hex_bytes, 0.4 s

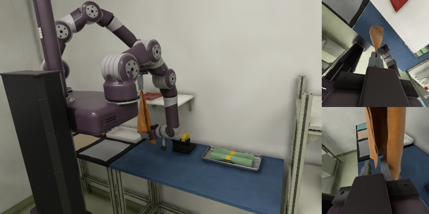R -120 481 1135, -71 34 62, 66 0 75, 31. L -124 207 1160, 0 100 -1, 100 0 3, 2. Base. Camera 1480, -2 27 96, 100 6 0

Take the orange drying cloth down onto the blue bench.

800800800800800800D49800800800800800800FFF800800800
